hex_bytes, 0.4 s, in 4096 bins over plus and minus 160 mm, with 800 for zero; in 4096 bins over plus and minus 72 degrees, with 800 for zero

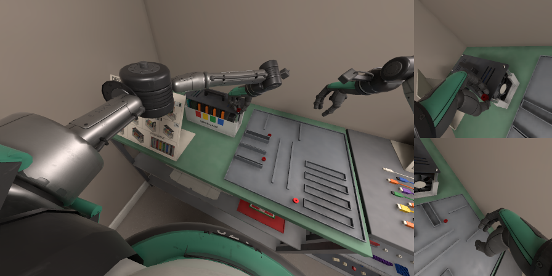R 433 334 417, 1 100 -1, 2 1 100, 28, tips 15 25 124, 24 68 125, 7 68 126, -10 40 66, -21 39 60. L 139 385 489, 0 100 0, 52 0 -86, 14, tips 15 -30 125, 24 -57 126, 6 -60 125, -10 -40 66, -22 -39 60. Base. Head 17 49. Camera 569, -1 77 64, 100 1 0

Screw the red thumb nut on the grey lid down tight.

800800800800800800B658008008008008008008008008008008008008008008008018138047FE7FFD82FFF81276D7DA7EE81C7EA80083E7ED8008007DF80A8017F0800800800800800
